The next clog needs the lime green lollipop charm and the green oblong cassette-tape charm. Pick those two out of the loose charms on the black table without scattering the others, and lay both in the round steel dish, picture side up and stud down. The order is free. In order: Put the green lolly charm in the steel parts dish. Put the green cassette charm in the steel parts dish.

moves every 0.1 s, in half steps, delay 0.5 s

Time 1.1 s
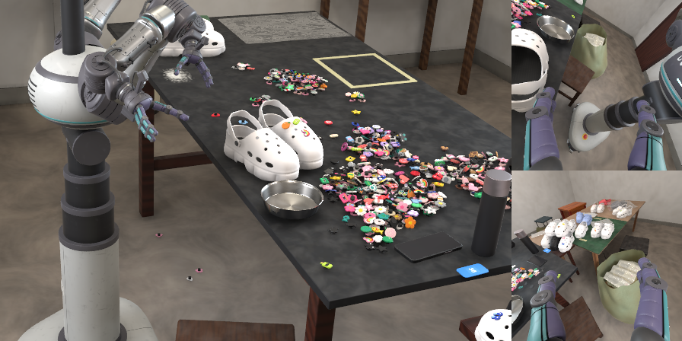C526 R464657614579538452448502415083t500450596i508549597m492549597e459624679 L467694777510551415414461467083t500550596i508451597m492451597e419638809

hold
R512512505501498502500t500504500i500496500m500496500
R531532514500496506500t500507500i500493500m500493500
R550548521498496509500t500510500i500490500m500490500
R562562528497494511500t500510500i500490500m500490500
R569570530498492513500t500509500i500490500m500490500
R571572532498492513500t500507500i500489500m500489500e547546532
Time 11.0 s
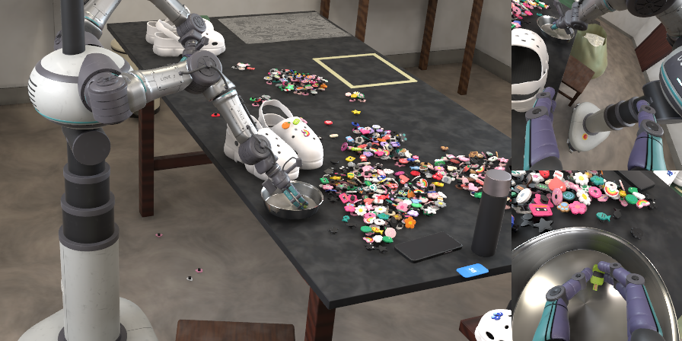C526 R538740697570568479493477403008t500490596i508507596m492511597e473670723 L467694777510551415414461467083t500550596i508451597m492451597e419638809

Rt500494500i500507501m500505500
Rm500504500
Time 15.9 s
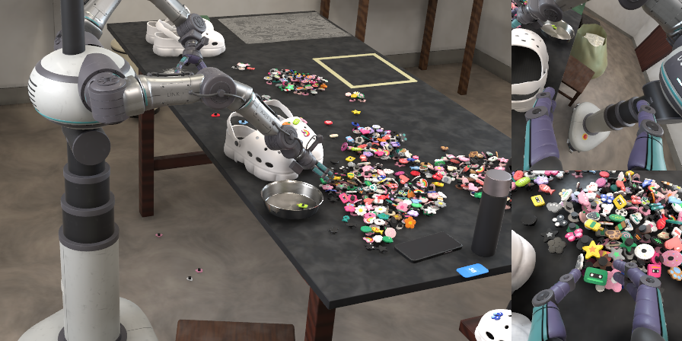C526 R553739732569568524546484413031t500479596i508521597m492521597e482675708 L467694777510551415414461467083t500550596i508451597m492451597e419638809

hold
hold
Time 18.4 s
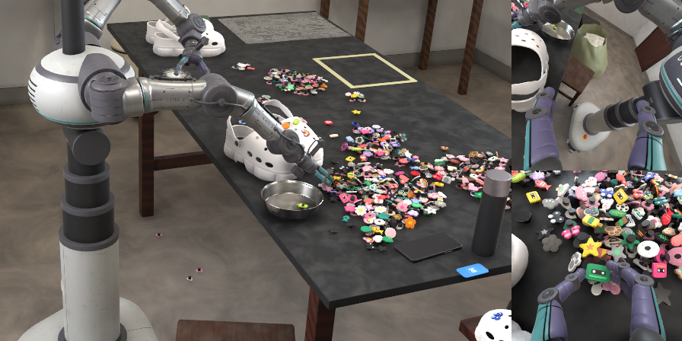C526 R554741731568568525546487412021t500484596i508514596m492518597e483677706 L467694777510551415414461467083t500550596i508451597m492451597e419638809

R500466500
R498470501
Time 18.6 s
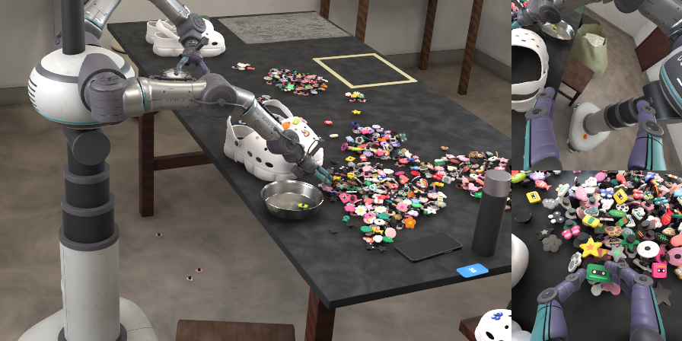C526 R554740731568568525546487412020t500484595i508513596m492518597e483677706 L467694777510551415414461467083t500550596i508451597m492451597e419638809

hold
R500496500
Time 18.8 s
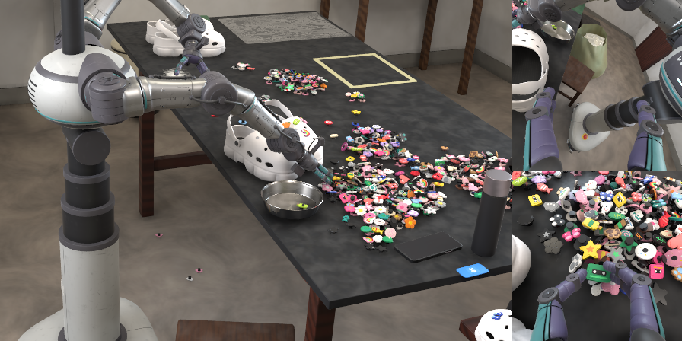C526 R554738731569568525546487412019t500484596i508512596m492518597e483675706 L467694777510551415414461467083t500550596i508451597m492451597e419638809

hold
Rt500504499
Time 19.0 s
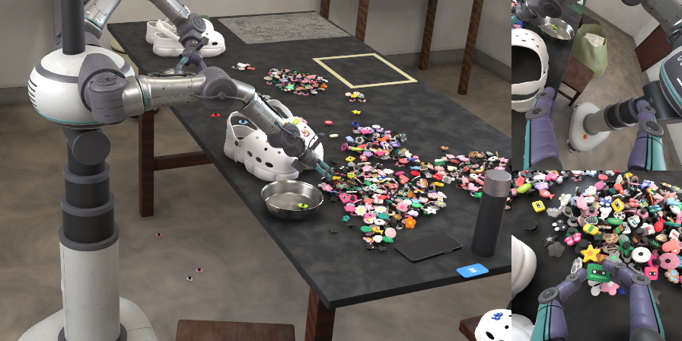C526 R554736731569568525546487412019t500484596i508511596m492518597e483673706 L467694777510551415414461467083t500550596i508451597m492451597e419638809

R494490493
R485474484500502500500
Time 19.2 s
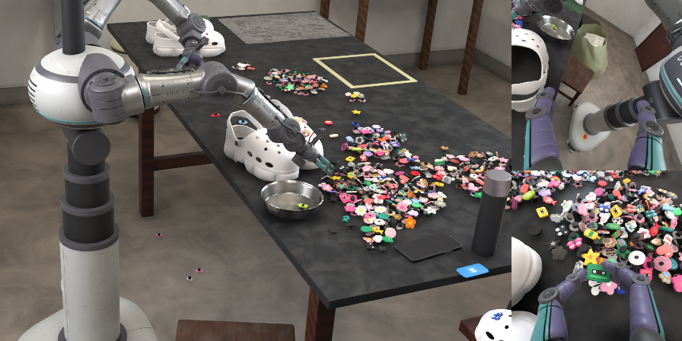C526 R554733732569568525546487412019t500484596i508511596m492518597e483670706 L467694777510551415414461467083t500550596i508451597m492451597e419638809

R473466470
R457470452498504501500
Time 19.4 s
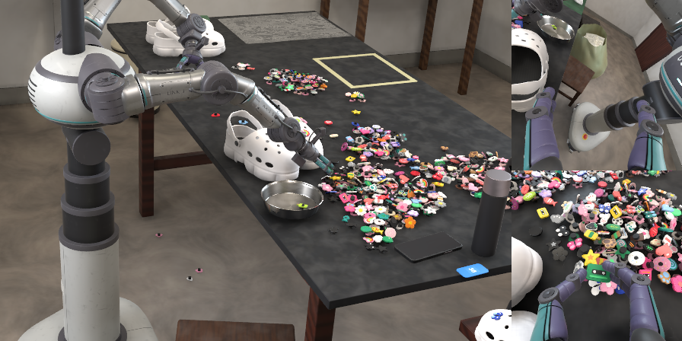C526 R554733731568568525546487412019t500484596i508511596m492518597e483670705 L467694777510551415414461467083t500550596i508451597m492451597e419638809

R445478439t500503499e476436509
R439488432498504501500m500494498e477448507
